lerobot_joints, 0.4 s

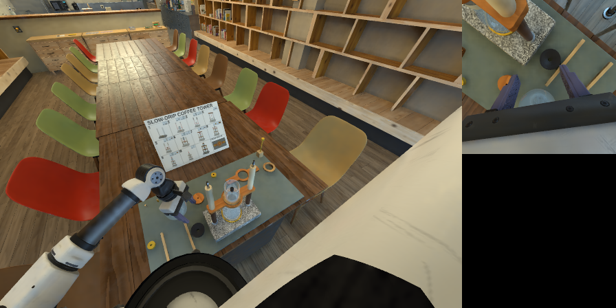R joints -68 75 97 128 86 87 71, 555 -49 865, -24 -26 -94, -74 67 0, 69. Torso joints 672. Base. Head -32 46. Camera 238 -42 1465, 59 -37 -72, -53 -85 0
{"j1.pos": -67.7, "j2.pos": 75.3, "j3.pos": 96.5, "j4.pos": 128.5, "j5.pos": 86.0, "j6.pos": 87.2, "j7.pos": 70.9, "grip.pos": 62, "t1.pos": 672.5, "forward.pos": 0.0, "left.pos": 0.0, "turn_left.pos": 0.0, "pan.pos": -31.9, "tilt.pos": 46.2}

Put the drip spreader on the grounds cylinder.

{"j1.pos": -73.0, "j2.pos": 70.0, "j3.pos": 108.1, "j4.pos": 128.5, "j5.pos": 92.9, "j6.pos": 82.4, "j7.pos": 75.2, "grip.pos": 62, "t1.pos": 672.2, "forward.pos": -0.1, "left.pos": 0.0, "turn_left.pos": 0.0, "pan.pos": -31.9, "tilt.pos": 46.2}
